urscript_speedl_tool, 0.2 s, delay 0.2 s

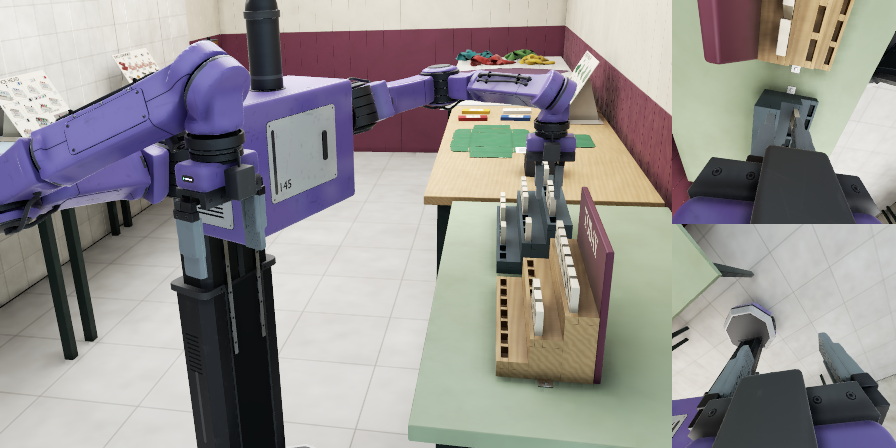R -149 318 786, 0 100 0, -58 0 -81, 94. L 430 450 1381, 1 100 -1, -98 1 22, 26. Base. Camera 648, -1 34 94, 100 4 0

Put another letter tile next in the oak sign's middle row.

speedl(in_tool([0.000, 0.000, 0.000, 0.00, 0.00, 0.00]), a=5) # right
rq_move(0) # right
speedl(in_tool([-0.220, -0.022, -0.004, 0.00, 0.00, 0.00]), a=5) # left
rq_move(185) # left
set_base([0.000, 0.000, 0.00])
